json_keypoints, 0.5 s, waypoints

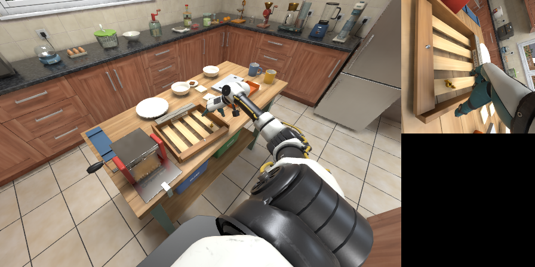R 492 -534 97, 25 -23 -94, 67 74 0, 70, tips 15 -12 123, 15 104 124, 6 44 75, -10 40 66, -21 39 60. Base. Head -41 48. Camera 51 -59 656, 51 -44 -74, -66 -75 0
{"arm": {"points": [461.3, -506.5, 209.7, 461.5, -567.4, 96.8, 522.0, -500.2, 96.9], "thumb": [14.7, -11.7, 123.1], "index": [15.3, 103.9, 124.3], "middle": [5.8, 43.6, 74.9], "ring": [-9.8, 40.4, 66.2], "little": [-21.4, 38.6, 59.7]}, "base": [0.0, 0.0, 0.000], "head": [-0.719, 0.831]}

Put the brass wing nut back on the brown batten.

{"arm": {"points": [462.4, -500.7, 188.8, 471.7, -549.3, 76.1, 510.8, -510.5, 76.0], "thumb": [14.9, 13.8, 124.4], "index": [14.6, 79.5, 125.5], "middle": [5.8, 43.9, 75.5], "ring": [-9.8, 40.5, 66.3], "little": [-21.2, 38.6, 59.7]}, "base": [-0.1, -0.2, 0.000], "head": [-0.716, 0.831]}
